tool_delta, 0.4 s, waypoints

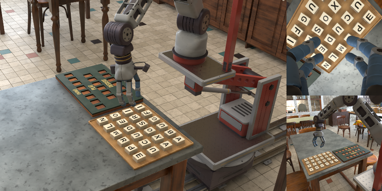R -15 767 1237, 19 98 -5, -25 0 -97, 47, tips 18 -32 147, 18 31 147, -18 31 147, -18 -31 147. Base. Camera 936, 2 52 85, 100 -4 0

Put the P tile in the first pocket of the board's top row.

R520553527494507526489t500504499i500495499m500495499r500505499 B500500500
